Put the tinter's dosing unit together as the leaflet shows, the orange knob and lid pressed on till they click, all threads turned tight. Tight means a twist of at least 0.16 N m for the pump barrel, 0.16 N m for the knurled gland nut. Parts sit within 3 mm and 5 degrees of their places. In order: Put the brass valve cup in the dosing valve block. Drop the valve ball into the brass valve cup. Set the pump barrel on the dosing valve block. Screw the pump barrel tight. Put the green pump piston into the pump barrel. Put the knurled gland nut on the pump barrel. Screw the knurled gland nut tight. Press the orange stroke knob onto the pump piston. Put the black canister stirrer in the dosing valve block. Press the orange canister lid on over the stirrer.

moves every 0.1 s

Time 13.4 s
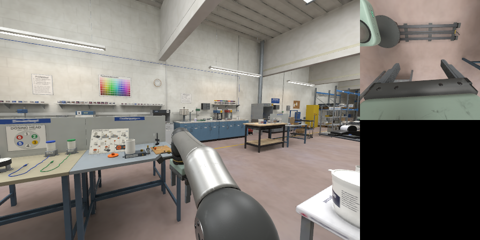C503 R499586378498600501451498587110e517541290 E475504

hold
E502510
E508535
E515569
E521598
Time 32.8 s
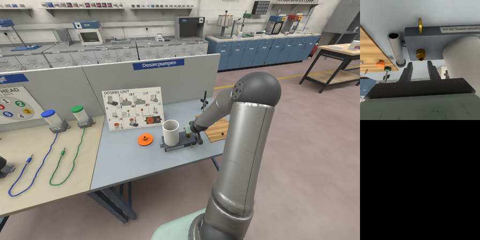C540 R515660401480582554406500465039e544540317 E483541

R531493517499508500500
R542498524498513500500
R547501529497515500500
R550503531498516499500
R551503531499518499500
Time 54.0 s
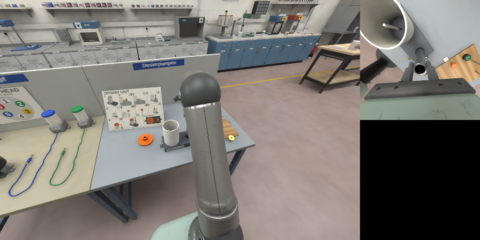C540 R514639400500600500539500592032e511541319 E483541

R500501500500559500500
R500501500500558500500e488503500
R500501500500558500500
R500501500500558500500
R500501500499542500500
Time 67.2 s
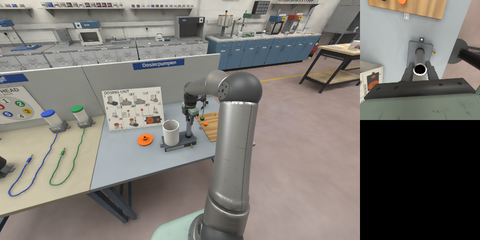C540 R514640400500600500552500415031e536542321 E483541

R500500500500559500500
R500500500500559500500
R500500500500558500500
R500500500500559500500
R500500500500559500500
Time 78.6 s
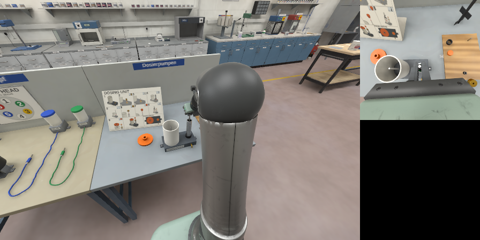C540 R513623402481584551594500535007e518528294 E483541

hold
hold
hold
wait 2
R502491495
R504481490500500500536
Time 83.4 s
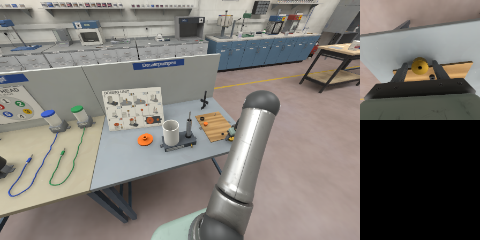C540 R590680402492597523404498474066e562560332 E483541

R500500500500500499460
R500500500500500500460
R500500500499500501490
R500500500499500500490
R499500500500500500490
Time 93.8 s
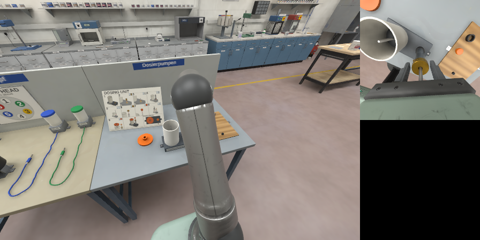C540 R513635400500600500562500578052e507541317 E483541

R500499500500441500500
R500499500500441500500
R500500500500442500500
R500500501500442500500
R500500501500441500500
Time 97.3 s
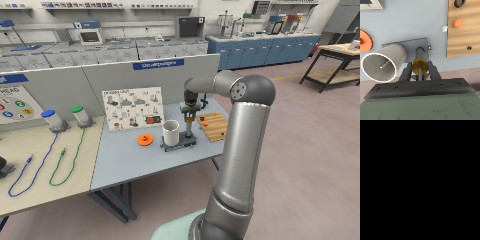C540 R513635400500600500598500521040e545544322 E483541

R500500500500527500500
R499500500500541500500
R499500500500553500500
R499500500500558500500
R499500500500558500500
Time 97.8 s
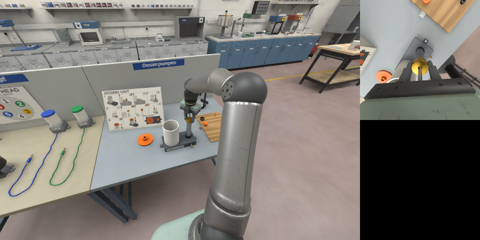C540 R514635400500600500577500436040e538541320 E483541

R499500500500558500500
R499500500500559500500
R499500500500559501500
R499500500500559501500
R499500500500559500500
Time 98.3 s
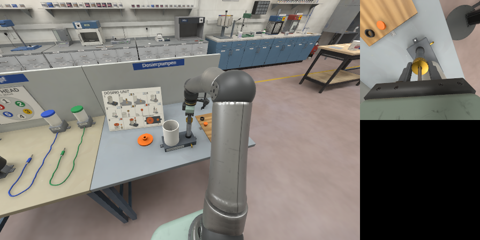C540 R514635400500600500476500403040e530540319 E483541

R499500500500558500500
R499500500500558500500
R499500500500559500500
R499500500500559501500
R499500501500558501500
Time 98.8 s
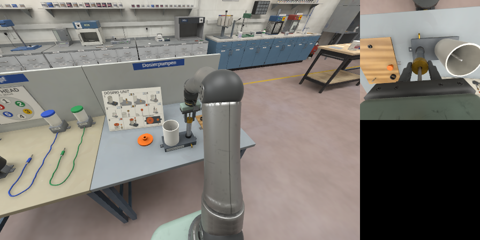C540 R514635400500600500405500468040e523539318 E483541

R499500501500558501500
R499500501500559501500
R499500501500559501500
R500500501500559501500
R500500501500559500500
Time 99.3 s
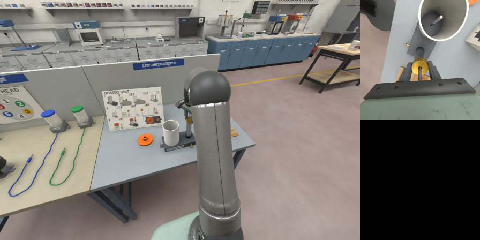C540 R513636400500600500438500578040e516540318 E483541

R500500500501559500500
R500500500501559500500
R500500500500558500500
R500500500500558500500
R500500500500559500500
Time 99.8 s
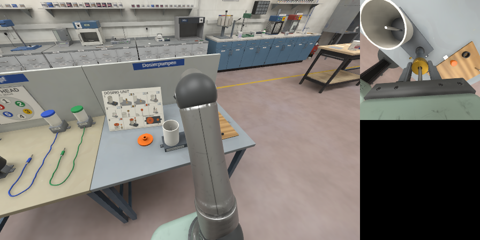C540 R513636400500600500533500595040e509541317 E483541

R500500500500559500500
R500500500500559500500
R500500500500558500500
R500500500500555500500
R500500500500538500500
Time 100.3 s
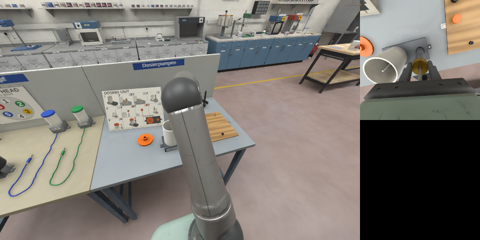C540 R514636400500600500599500514040e500543317 E483541

R499500500500518500513
R499500500500506500500
hold
R501500500500500500500
hold
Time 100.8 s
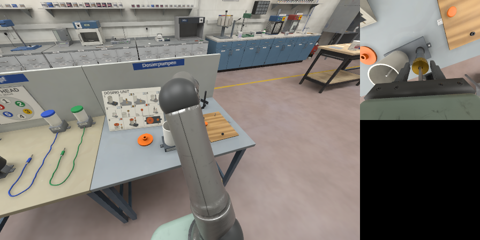C540 R513636400500600500600500497053e499544317 E483541

hold
hold
R500500500500488500500
R500500500500473500500
R500500500500458500500
R500500500500447500500
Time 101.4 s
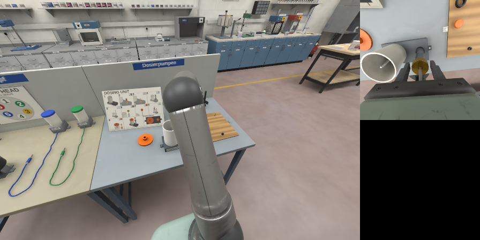C540 R513636400500600500594500534053e502543317 E483541

R500500500500443500500
R500500500500442500500
R500500500500441500500
R500500500500442500500
R500500500500442500500
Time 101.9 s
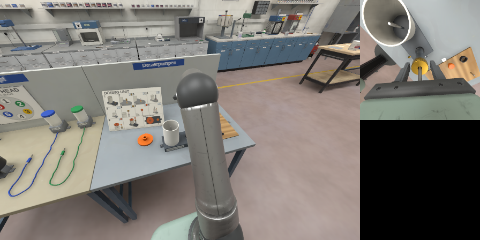C540 R513636400500600500511500599053e510540317 E483541

R500500500500441500500
R500500500500441500500
R500500500500441500500
R500500500500442500500
R500499500500442500500
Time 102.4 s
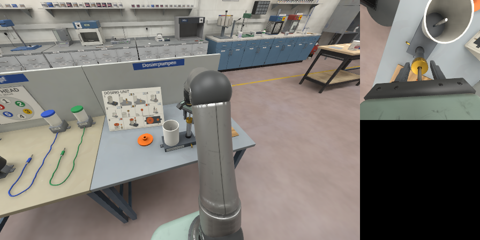C540 R513636400500600501422500563053e517539318 E483541

R500500500500441500500
R500500500500441500500
R500500500500442500500
R500500500500442500500
R500500500500441499500
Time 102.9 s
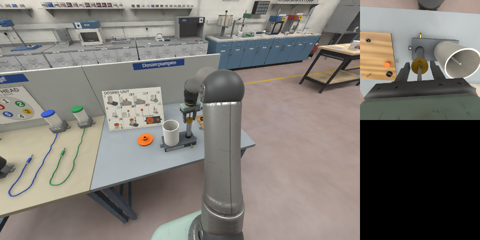C540 R513636400500600501415500448053e524539318 E483541

R500500500500441499500
R500500499500442500500e517502502
R500500500500442500500
R500500500500441500500
R499500500500441500500
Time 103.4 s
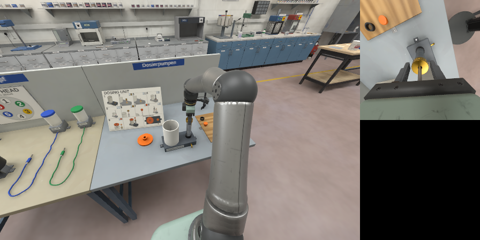C540 R513635400500600500510500400053e532540319 E483541

R500500500500442500500
R500500500500442500500
R500500500500441500500
R501500500500441500500
R500501500500442500500
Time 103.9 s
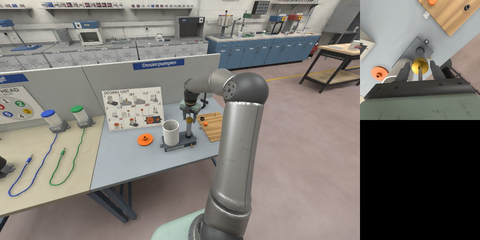C540 R513635400500600500594500465053e540542321 E483541

R500501500500445500500
R500500500500462500500
R500500500500482500460
R499500500500494500460
R499500500500499500460
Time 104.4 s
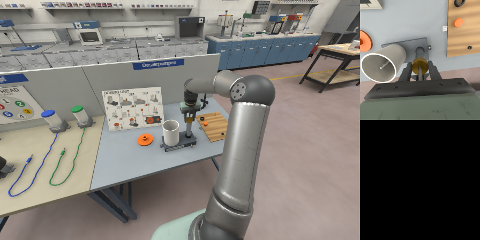C540 R513636400500600500597500523041e545544322 E483541

hold
hold
hold
R500500500500512500500
R500500500500527500500
R499500500500542500500
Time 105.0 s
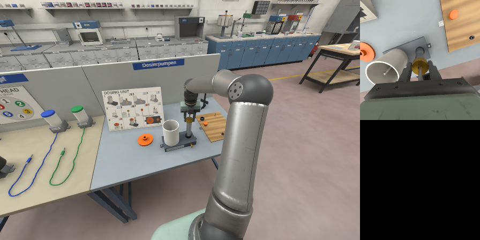C540 R514636400500600500600500496041e543543322 E483541

R499500500500553500500
R499500500500558500500
R499500500500559500500
R499500500500559500500
R499500500500558500500
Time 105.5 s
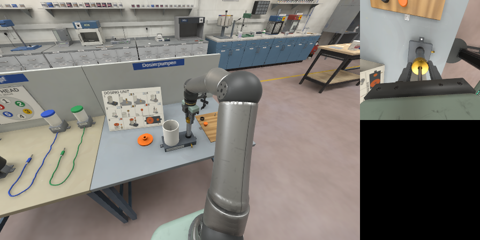C540 R514636400500600500542500409041e535541320 E483541

R499500500500558500500
R499500500500559500500
R499500500500559500500
R499500500500559500500
R499500500500559500500
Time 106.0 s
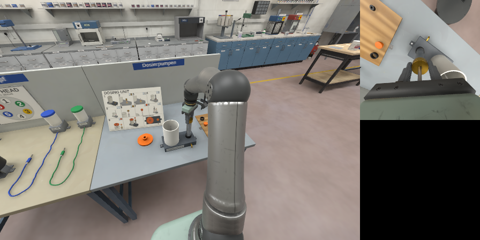C540 R514636400500600500437500423041e527540319 E483541

R499500500500558500500
R499500500500558500500
R499500500500559500500
R499500500500559500500
R499500500500558500500
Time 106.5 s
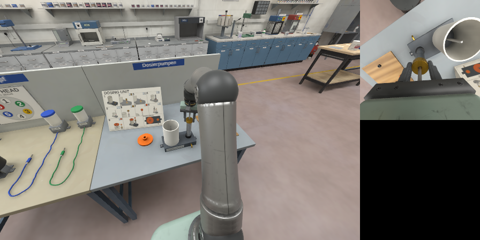C540 R513636400500600500403500523041e520539318 E483541

R500500500500558500500
R500500500500559500500
R500500500500559500500
R500500500500559500500
R500500500500559500500
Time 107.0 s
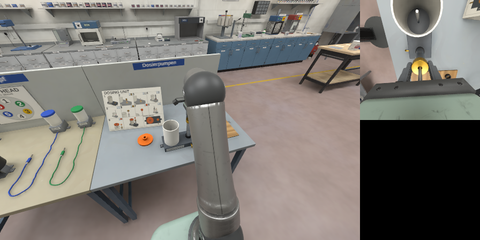C540 R513636400500600500467500594041e513540318 E483541

R500500500500558500500
R500500500500559500500
R500500500500559500500
R500500500500559500500
R500500500500559500500
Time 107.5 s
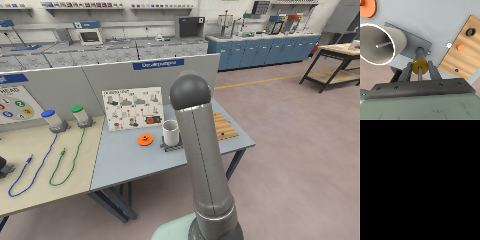C540 R513636400500600500570500571041e505542317 E483541

R500500500500559500500
R499500500500555500500
R500500500500539500500
R500500499500520500500
R499500500500508500500
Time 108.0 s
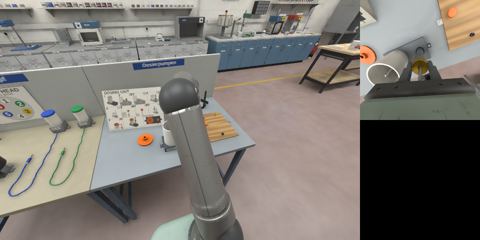C540 R514636400500600501600500498040e499544317 E483541

Re503499501
hold
hold
R499500500500501500516
hold
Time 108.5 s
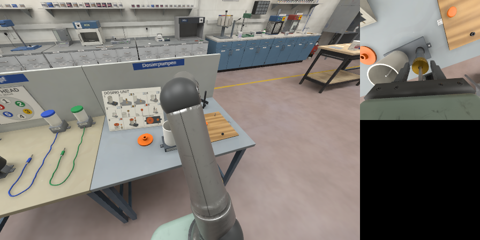C540 R513636400500600501600500498056e500543317 E483541

hold
hold
hold
hold
R501491509
R502483518
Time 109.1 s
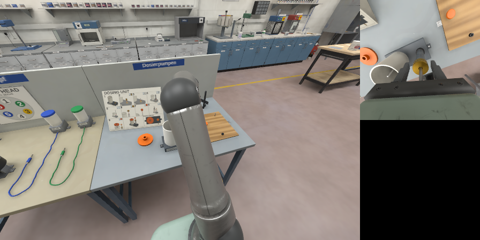C540 R514633403500600501600500497056e500544318 E483541

R508483523502500500500
R516488524504501500500
R529499525509502499500
R540511527514502498500
R544525525517503498500
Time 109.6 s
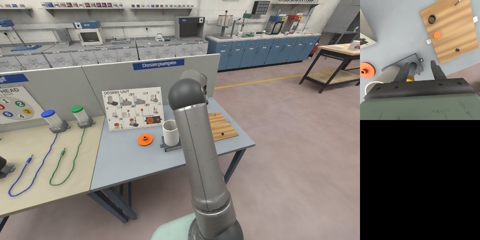C540 R525631415502599513600499495056e504547324 E483541

R544537524519503498500
R540545522520503498500
R535548520520503499500
R527546517517503499500
R520541513514503499500
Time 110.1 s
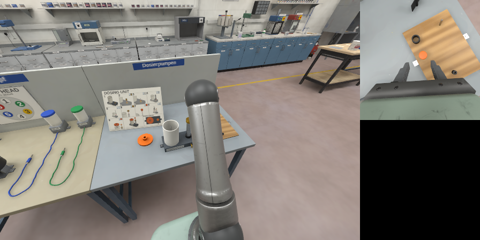C540 R545655427505589545599500489056e515551331 E483541

R511531510509502499500
R506522506
R501511503502500500500
hold
R500500499
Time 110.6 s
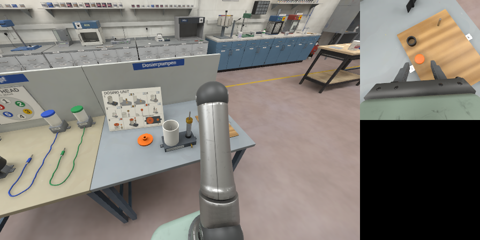C540 R549665430507585553599500487056e524554336 E483541

hold
hold
hold
R500508505
R501516510
R501519512
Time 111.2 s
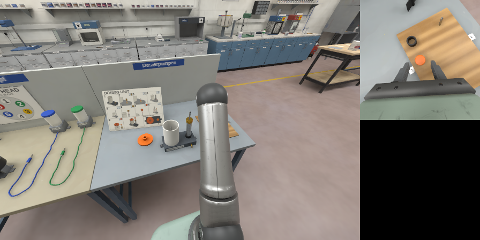C540 R549667432507585553599500487056e524557338 E483541

R501517511
R501515509
R501511507
R500506503
R500502502
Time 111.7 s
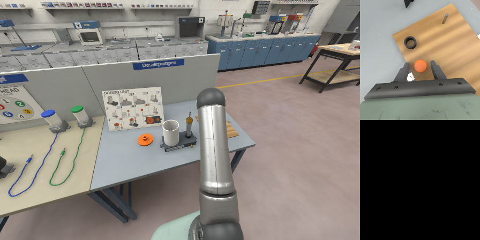C540 R549675437507585553599500487056e526563343 E483541

hold
hold
R500500500500500500460
R500500500500500500460
R500501500500500500460
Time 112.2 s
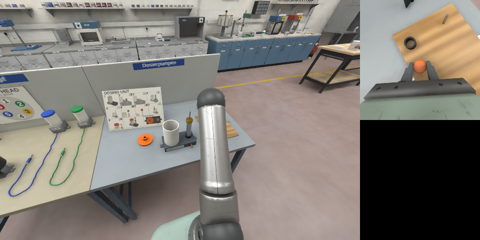C540 R549675437507585553599500487032e526563343 E483541

R500501499500500500490
R500500499500500500490
R500500500499500500490
hold
hold
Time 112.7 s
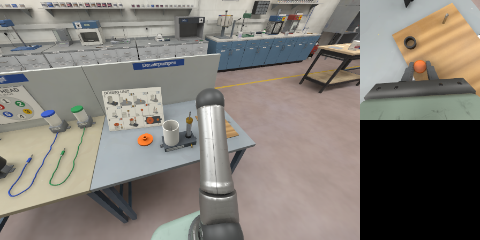C540 R549675437507585552599500487032e525564343 E483541

hold
hold
hold
R500491500
R499480499500499500500
R495470498500498500500
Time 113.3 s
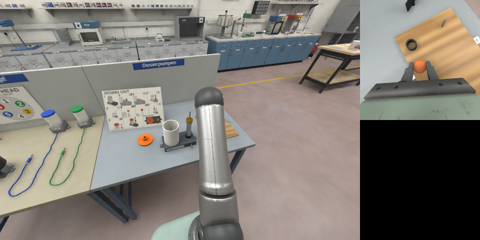C540 R549671437507585552599500487032e524561342 E483541

R490464497500496500500
R485455495499493500500
R481448493499491500500e492473474
R477445491499489500500
R476446489499489500500
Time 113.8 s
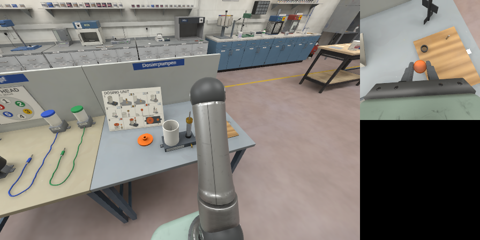C540 R539643433498586552600500504032e518548329 E483541

R475448485499489500500
R474450481500488500500
R474454475500488500500
R472458469500489500500
R472464463500489500500
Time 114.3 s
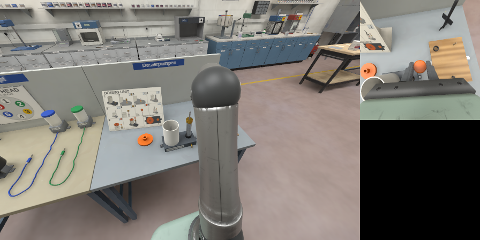C540 R524617419487585550597500525032e517534309 E483541

R474469461500490500500
R477477465500492501500
R481485471500495501500
R486495479500497500500
R491501486
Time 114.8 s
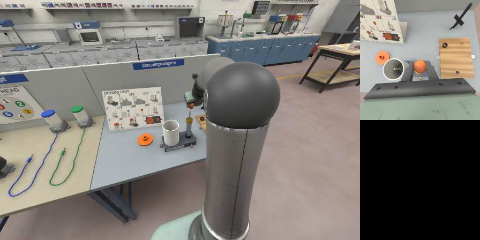C540 R515608404482585549594500535032e520527290 E483541

R494506492
R498507496
R499504499
hold
hold
hold
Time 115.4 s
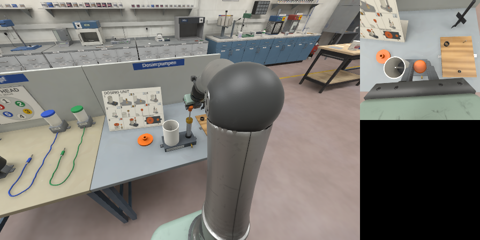C540 R513611401482585549594500535032e520526289 E483541

R500502500
R500504501
R500505501
R500505500
R500506500
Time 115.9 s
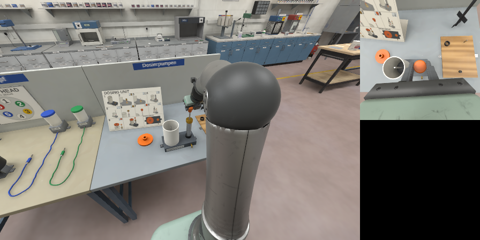C540 R513613402482585549594500535032e520527290 E483541

R500506500
R500506500
R500507500
R500507500
R500507500
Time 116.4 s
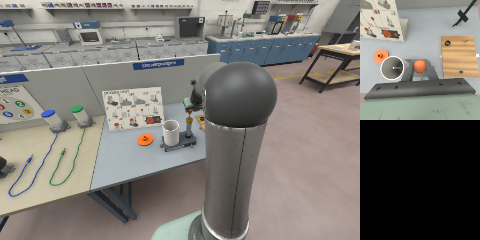C540 R513616402482585550594500535032e520527291 E483541

R500510500
R499512500
R499512501
R499511500
R499507499
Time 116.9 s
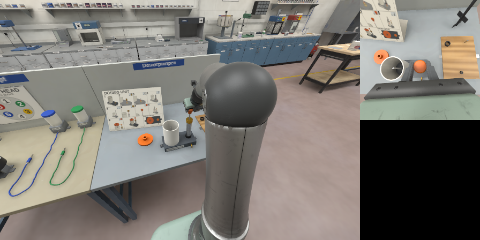C540 R513616402481584551594500535032e520527292 E483541

R500502499
hold
hold
hold
R500501500499500500518
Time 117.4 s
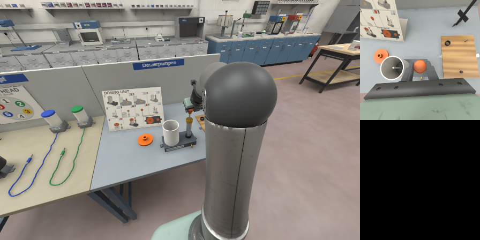C540 R513616402482585549594500535036e520527291 E483541

hold
R500500500
hold
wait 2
R501489498
R502478498
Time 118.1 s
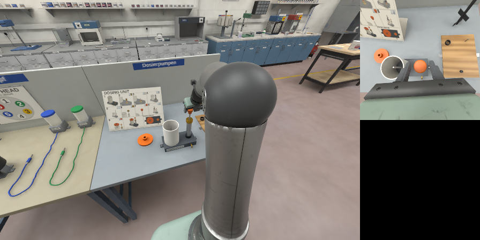C540 R513614401482585549594500535050e520527290 E483541

R505476504501501500500
R510482514502502500490
R516491530505504500500
R521501543508506500500
R524510552510508500500
